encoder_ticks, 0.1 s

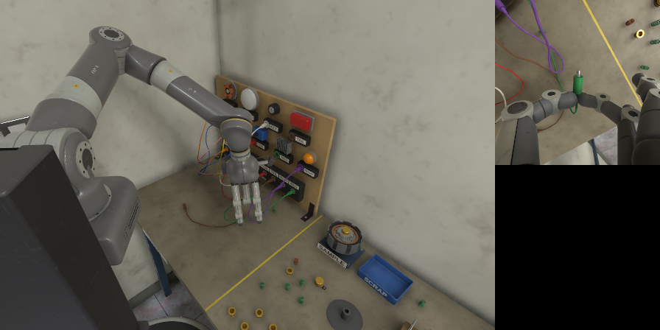R joints -4 71 -69 124 -74 -67 -99, 312 -377 179, -1 -11 -99, -100 0 1, 0, tips 0 -13 158, 30 95 176, 0 10 160, -30 94 176. Torso joints 934. Base. Camera -367 -329 798, 82 -6 -58, -7 -100 0
2007,2859,1259,3463,1211,1287,918,0,0,-13,158,30,95,176,0,10,160,-30,94,176,934,0,0,2048

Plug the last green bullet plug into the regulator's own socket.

1985,2838,1255,3508,1279,1291,774,0,0,-6,154,30,95,176,0,0,154,-30,94,176,934,0,0,2048
